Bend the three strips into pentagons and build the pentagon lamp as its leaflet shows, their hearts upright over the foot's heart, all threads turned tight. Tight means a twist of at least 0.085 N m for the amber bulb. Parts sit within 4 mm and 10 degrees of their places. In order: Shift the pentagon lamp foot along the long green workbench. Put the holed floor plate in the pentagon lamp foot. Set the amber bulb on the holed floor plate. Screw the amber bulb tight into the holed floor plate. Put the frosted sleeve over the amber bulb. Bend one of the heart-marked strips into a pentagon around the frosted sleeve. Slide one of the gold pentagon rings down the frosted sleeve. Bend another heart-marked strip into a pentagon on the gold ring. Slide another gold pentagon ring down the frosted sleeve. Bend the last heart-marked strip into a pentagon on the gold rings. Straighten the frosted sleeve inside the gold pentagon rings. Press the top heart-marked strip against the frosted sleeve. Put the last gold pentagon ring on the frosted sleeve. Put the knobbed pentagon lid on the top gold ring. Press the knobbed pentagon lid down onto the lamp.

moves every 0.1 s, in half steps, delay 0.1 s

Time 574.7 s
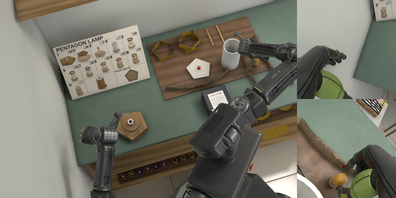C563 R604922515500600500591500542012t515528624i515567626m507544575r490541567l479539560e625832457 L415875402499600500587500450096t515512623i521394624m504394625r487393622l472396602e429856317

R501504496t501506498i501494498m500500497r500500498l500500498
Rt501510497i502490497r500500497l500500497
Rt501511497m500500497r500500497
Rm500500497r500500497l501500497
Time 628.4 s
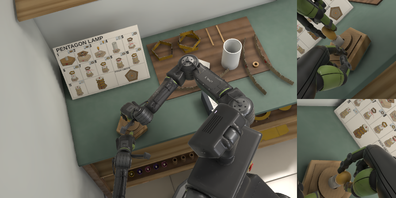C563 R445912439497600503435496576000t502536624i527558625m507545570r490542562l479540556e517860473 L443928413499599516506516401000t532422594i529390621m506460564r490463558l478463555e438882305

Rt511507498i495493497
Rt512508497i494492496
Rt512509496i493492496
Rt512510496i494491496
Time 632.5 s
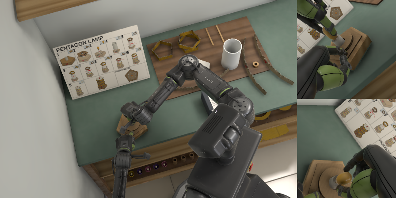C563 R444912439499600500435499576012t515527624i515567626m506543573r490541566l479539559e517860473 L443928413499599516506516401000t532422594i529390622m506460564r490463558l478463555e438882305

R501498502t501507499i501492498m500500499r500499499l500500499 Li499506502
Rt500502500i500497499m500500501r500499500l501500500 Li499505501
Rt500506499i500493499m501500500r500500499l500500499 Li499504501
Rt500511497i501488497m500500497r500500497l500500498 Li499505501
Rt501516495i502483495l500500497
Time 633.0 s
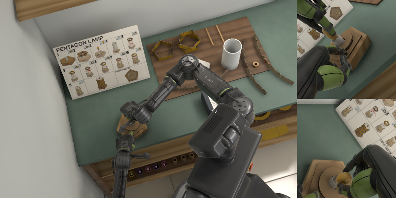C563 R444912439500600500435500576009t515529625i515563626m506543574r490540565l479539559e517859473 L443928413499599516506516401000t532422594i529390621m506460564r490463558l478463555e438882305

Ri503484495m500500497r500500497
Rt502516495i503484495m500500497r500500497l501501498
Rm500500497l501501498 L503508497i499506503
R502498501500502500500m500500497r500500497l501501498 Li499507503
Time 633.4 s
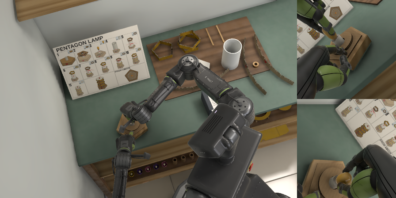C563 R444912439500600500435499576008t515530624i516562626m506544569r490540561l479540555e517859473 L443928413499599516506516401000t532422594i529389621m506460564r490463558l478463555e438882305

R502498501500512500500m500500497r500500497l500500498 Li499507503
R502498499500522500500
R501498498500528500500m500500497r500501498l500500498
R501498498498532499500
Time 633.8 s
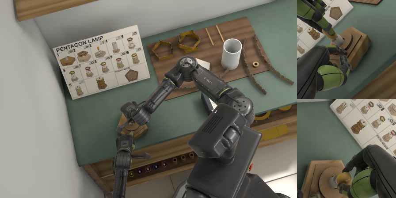C563 R444912439500600501446499584008t514530624i516562626m506544566r491540558l479540553e514861470 L443928413499599516506516401000t532422594i529389621m506460564r490463558l478463555e438882305

R502498499500534500500
R502498499500532500500t505516495m500501498r499501499l500501499e478500481 Li500507502
R502498499500530500500e478488483
R502498499500528500500e479482486 Li500507502
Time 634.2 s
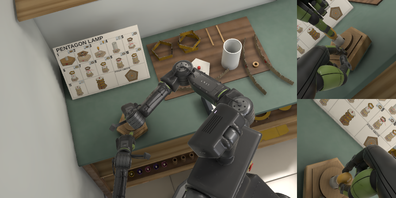C563 R444912439500600500468500595008t512531624i517562626m506545563r490542557l478541552e510861466 L443928413499599516506516401000t532422594i529390621m506460564r490463558l478463555e438882305

R504500501500528500500t507515496r500501499l500501499e479480486
R502498501500526500500e481480486
R502498499500516500500
L501508498i499507503
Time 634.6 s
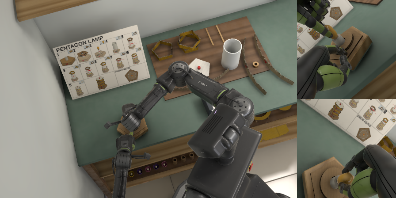C563 R444912439499600501484499599006t516532624i517562626m506545563r490542556l478542551e506857464 L443928413499599516506516401000t532422594i529390621m506460564r490463558l478463555e438882305

hold
hold
R502498501500500500500
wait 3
R502498501500500500500 Li498507502
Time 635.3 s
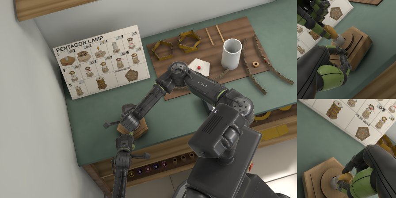C563 R444912439499600501485499599005t518533624i517561625m506545563r490542556l478542551e506857463 L443928413499599516506516401000t532422594i529390621m506460564r490463558l478463555e438882305

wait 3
Rt500512496r500501500
Rt500506498i500493498
Rt500499500i500501500r500499500 Li499506502
Rt500498500i500502500r500499500
Rt500496500i500504500
Rt499493500i499507500m500499503r500499502l500499502
Rt498493500i499507499m500499507r500499504l500499503
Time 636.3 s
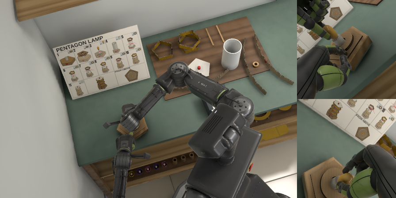C563 R444912439499600501485499599012t517528624i516566626m506544563r490542556l478542551e506857463 L443928413499599516506516401000t532422594i529390621m506460564r490463558l478463555e438882305

Rt498496501i499504500m500498507l501498506
Rm500499507r500499506l500499504
Rm500500505r500499505l500500503
Ri500499500r500500504l500500502
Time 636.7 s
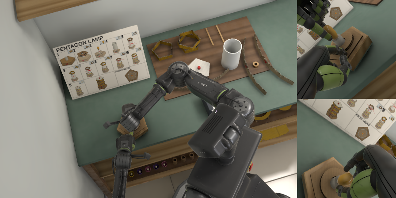C563 R444912439499600501485499599017t515524625i515570626m506543572r490540563l478540556e506857463 L443928413499599516506516401000t532422594i529390621m506460564r490463558l478463555e438882305

Rr500500502
Rm500501501r500500502
Rl500500501
R502498499500490500500e506490508
R506498500500474500500e513476519
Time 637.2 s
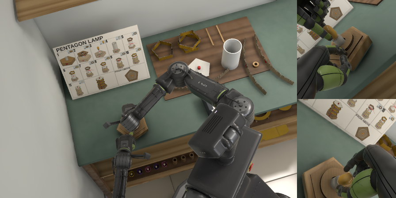C563 R444912439499600501480499598017t515524625i515570626m507544574r490540566l478540558e506856464 L443928413499599516506516401000t532422594i529390621m506460564r490463558l478463555e438882305

R508498502500466500500l501499501e517472522
R506498502500464500500e520478523
R504498501500464500500
R503498503500464500500
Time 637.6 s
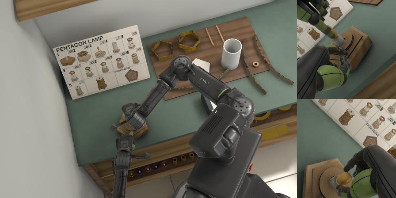C563 R445912439500600501454499589017t515524625i515570626m507544574r490540566l479539559e511852469 L443928413499599516506516401000t532422594i529390621m506460564r490463558l478463555e438882305

R504498501500464500500
R504498501500464500500e531506524
R501498502500474500500
R502498501498488499500
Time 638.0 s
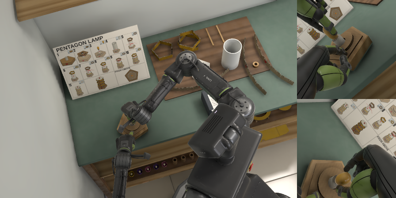C563 R445912439500600500436499577017t515524625i515570626m507544574r490540566l479539559e516852473 L443928413499599516506516401000t532422594i529390621m506460564r490463558l478463555e438882305

hold
Rt500503500i500498500
Rt500513500i501488500
Li499506502
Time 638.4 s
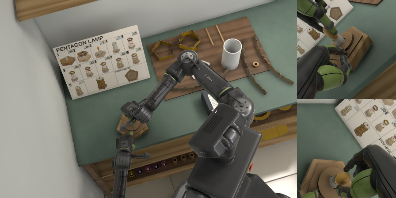C563 R445912439500600500435500576013t515528625i516567626m507544574r490540566l479539559e517852474 L443928413499599516506516401000t532422594i529390621m506460564r490463558l478463555e438882305

Rt500505499i500496499
Rt501510496i501493496m500500498r500500498l500500498
Rt501516493i502486494m500500497r500500497
Rt501518493i502484494m500500497l501500497 Li499506502
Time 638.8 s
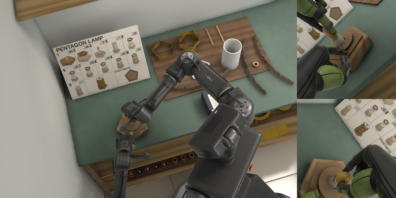C563 R445912439500600500435500576009t515530625i516563625m507544572r490540564l479539558e517852474 L443928413499599516506516401000t532422594i529390621m506460564r490463558l478463555e438882305

Rt501519494i502484495m500500497r500500497
Rm500500497r500500497l501501498
Rm500500497l500500498
Rm500500497r500500497l500500498
R502498501500508500500
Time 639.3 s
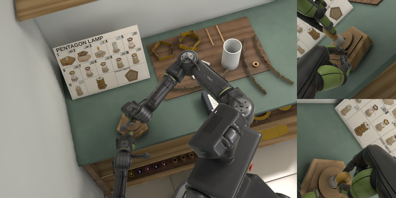C563 R445912439500600500435500576008t515530624i515563625m507544568r491540561l479540555e516852474 L443928413499599516506516401000t532422594i529390621m506460564r490463558l478463555e438882305

R502498501500518500500m500500497r500500497l500501498
R500498500500526500500
R502498501502530501500m500500497r499501498l500501498
R502498501500532500500
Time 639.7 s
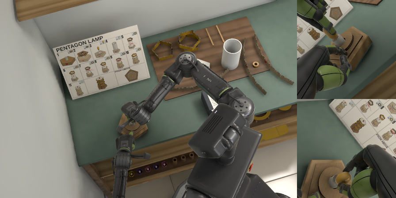C563 R445912439500600500447500585008t513530624i516562625m507544565r491540558l479540553e513853471 L443928413499599516506516401000t532422594i529390621m506460564r490463558l478463555e438882305

R502498501500534500500t505519494m500501498l500501499
R504498501500532500500t507519494r500501499l500501499e478500481
R504498501500530500500
R504498501500528500500
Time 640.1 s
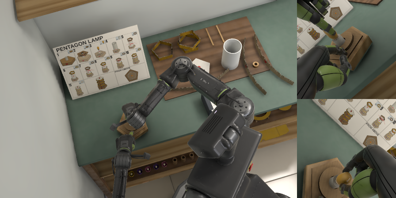C563 R445912439499600500469500595008t510530624i516562625m507545563r490541557l478541551e509854467 L443928413499599516506516401000t532422594i529390621m506460564r490463558l478463555e438882305

R504498501500528500500t510519494r500502499e480492482
R504498501500520500500e485484487
R502498501500510500500t512519494 Li499506503
hold
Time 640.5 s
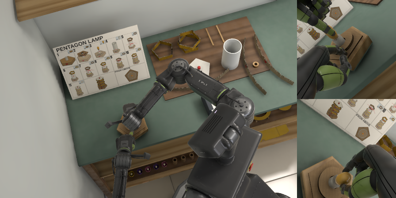C563 R445912439499600500485500599008t509530624i516562625m507545563r490543556l478542551e506853464 L443928413499599516506516401000t532422594i529390621m506460564r490463558l478463555e438882305

hold
Rt509514497i501490497
Rt502504499i500497499 Li499507502
Rt500499500i500501500
Rt500497500i500503500
Rt501497500i500503500 Li499505501
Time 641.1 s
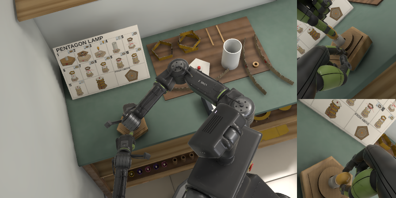C563 R445912439500600500485500599011t509529624i516563625m507545563r490543556l478542551e506853464 L443928413499599516506516402000t532422594i529391622m506460564r490463558l478463555e438882305

hold
Ri500501500
Rt502499500i499501500m500499505r500498504l500500503
R502492499t503493500i499508500m500499506r500499504l500499503e498492499 L501506496
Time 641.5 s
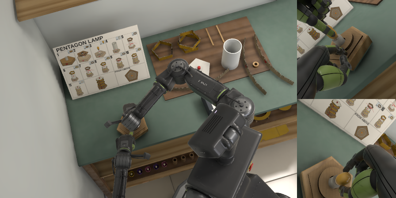C563 R445912439500600500486500599014t510526624i516566625m507545564r490542557l478542551e506853464 L443928413499599516506516401000t532422594i529390621m506460564r490463558l478463555e438882305

R502472499t504493500m500500506r500498507l501498506e494464498 L501498496
R500450500m499500506l500499503e494436500 L502488494
R500440500m499499505r500500504l500500503e497424497 L503472482e498492499
R502446499t501499500r500500502l500500502e499432496 L507456471i499504502e492478477
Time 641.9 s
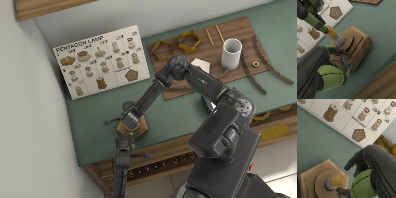C563 R445902439499600500486499599024t514520624i515574625m506544573r490541564l478540557e505841464 L443924410499599514506514401000t532422594i528395623m506460564r490463558l478463555e438881304

R505468497m500500502r500500502e501458496 L508444461i500497499
R502486499e501484498 L508444461i501495499
R502498501r500500502l500500501e497502497 L505468474i501495498
hold
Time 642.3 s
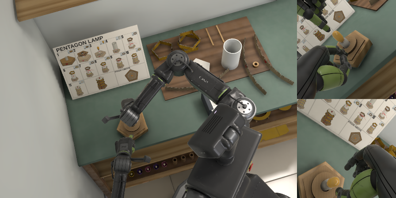C563 R445900439500600500486500599025t515519624i515574625m506544574r490541566l478540559e505836464 L444916403499599514506514401000t532422594i529391622m506460564r490463558l478463555e436876297

hold
Rl501499501
hold
hold
hold
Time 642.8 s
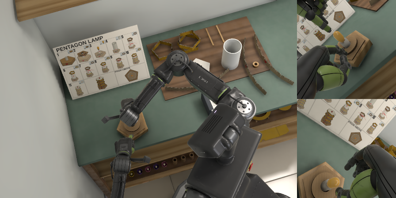C563 R445900439500600500486500599025t515519624i515574625m506544574r490541566l479539560e505836464 L444916404499599514506514401000t532422594i529390621m506460564r490463558l478463555e436875297

R504498499
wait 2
R502498501
Rt500499501i500502501m500500502
Rt500492502i501511502m499501513
Rt500481501i503521501m499511534
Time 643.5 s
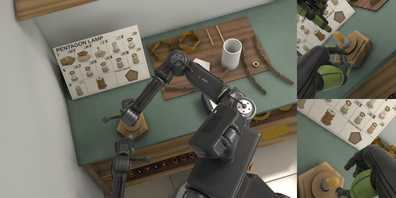C563 R445900439500600500486500599026t514518624i515576626m506544575r490541566l479539560e505836464 L444916404499599514506514401000t532422594i529390621m506460564r490463558l478463555e436875297

Rt501474499i505525499m499541547
Rt501476497i506520497m500555536
Ri504510498m501547517
Ri504505499m501526502
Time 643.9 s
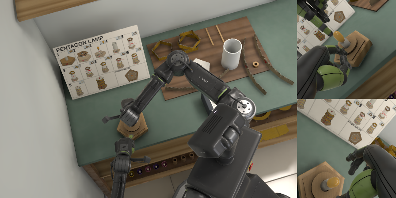C563 R445900439500600500486500599088t515491624i521603625m505587625r490541566l479539560e505836464 L444916404499599514506514401000t532422594i529390621m506460564r490463558l478463555e436875297

Rm501513500
hold
hold
hold
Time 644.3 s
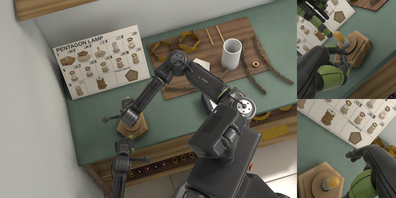C563 R445900439500600500486500599096t515488623i524605625m506606625r490541566l479539560e505836464 L444916404499599514506514401000t532422594i529390621m506460564r490463558l478463555e436875297

R537494523500496500500 L532496482
R574488547498492499500 L560496466
R593484559496490499500 L574496461
R596484564492490500500e604488566 L569496464
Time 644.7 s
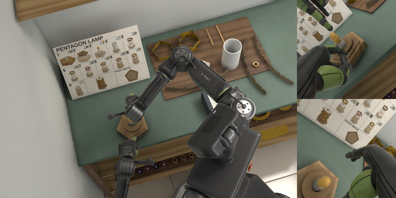C563 R455898446500600499482501598096t515487623i524605625m506607625r490541566l479539560e518835474 L452915399499599514506514401000t532422594i529390621m506460564r490463558l478463555e438877292

R594488563487490496500e617490562 L542498477
R592488563485492495500e628500554 L515500492
R591488565485492495500e632504541
R592488563487490496500
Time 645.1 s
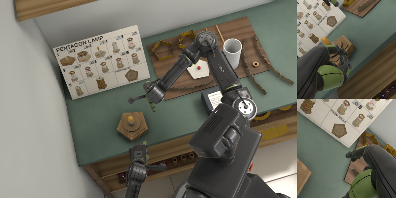C563 R476896459502599490475510596096t515487623i524605625m506607625r490541566l479539560e546834486 L459915395499599514506514401000t532422594i529390621m506460564r490463558l478463555e440878290

R594488561489490495500
R594488561491490495500
R593488561493490496500 L501498498
R595488559496490499500
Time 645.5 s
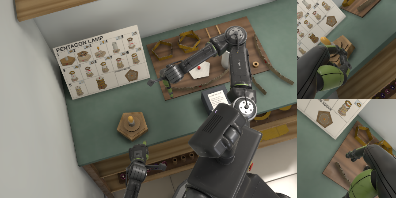C563 R496894473506598482468519593096t515487623i524605625m506607625r490541566l479539560e576838487 L459915395499599514506514401000t532422594i529390621m506460564r490463558l478463555e440878290

R595488559498492499500
R593488559502492499500
R594488557504490499500
R594490557508490502500
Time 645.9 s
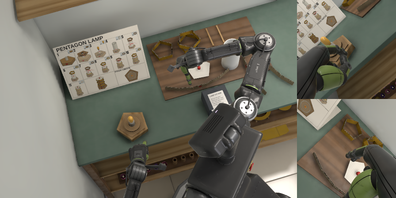C563 R516891486507598482462520590096t515487623i524605625m506607625r490541566l479539560e602845478 L459915395499599514506514401000t532422594i529390621m506460564r490463558l478463555e440878291

R594490557510490503500e595544432
R594490555512490503500e582548428
R594490555513490506500e573544423
R596492557515490506500e563538423
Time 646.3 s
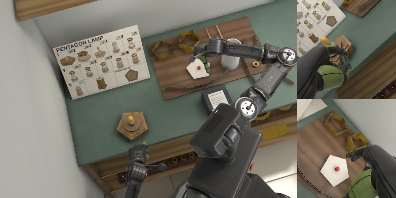C563 R540889501504599491453510588096t515487623i524605625m506607625r490541566l479539560e621855462 L459915395499599514506514401000t532422594i529390621m506460564r490463558l478463555e440878291

R594494555515490506500e551534425
R594496555513492506500e535528437
R592498556508492502500e524520453
R586500555504490501500e515512469
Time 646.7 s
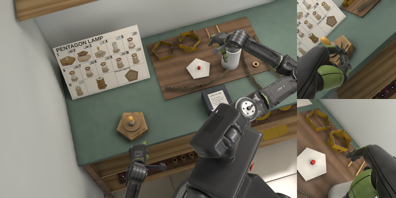C563 R560889514500600499447501585096t515487623i524605625m506607625r490541566l479539560e630861448 L459915395499599514506514401000t532422594i529390621m506460564r490463558l478463555e440878290

R572508546502492501500e508510481
R554514535501494498500
R528508517
R507502504
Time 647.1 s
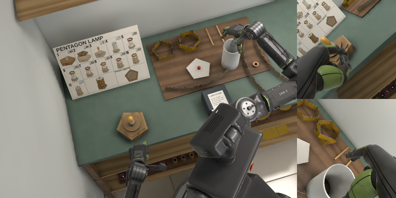C563 R572891522500600499443501582096t515487623i524605625m506607625r490541566l479539560e631863446 L459915395499599514506514401000t532422594i529390621m506460564r490463558l478463555e440878290

hold
hold
hold
hold
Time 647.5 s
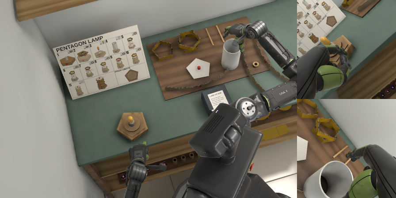C563 R572891523500600500443500582096t515487623i524605625m506607625r490541566l479539560e631862446 L459915395499599514506514401000t532422594i529390621m506460564r490463558l478463555e440878290

R496496499 L498500499
R494496498
hold
L499500498
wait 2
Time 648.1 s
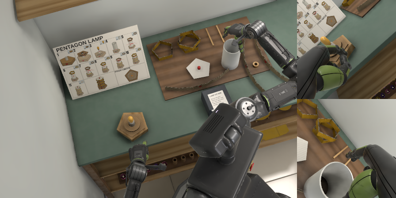C563 R572891523500600500443501582096t515487623i524605625m506607625r490541566l479539560e631862446 L459916395499599514506514401000t532422594i529390621m506460564r490463558l478463555e440878290

hold
R495502496
R493508494502500501500
R495524494
R497538497t500511502i500494501m500494500
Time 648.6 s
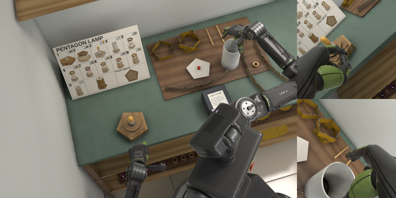C563 R571895522500600500443500582096t515488623i524605625m506606625r490541566l479539560e631863445 L459916395499599514506514401000t532422594i529390621m506460564r490463558l478463555e440878290

R498538499i500487501m500488500
R500532500i500489500m500488500e500512494
R501516498t499501500i500497499m500496500
Rt500505501i500509499m500503500r500500499l500500499
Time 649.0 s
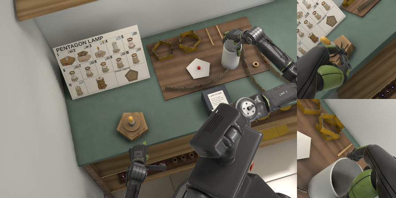C563 R571900522500600500443500582084t515496624i524594625m506596625r490541566l479539560e631865444 L459916395499599514506514401000t532422594i529390621m506460564r490463558l478463555e440878290

Rt500510502i500506501m500501501r500500497l500500498
R498500499t500511502i499501501m500498501l501500497
Rt500508501i499492502m500495500r500500497
Rr500500497l501500497
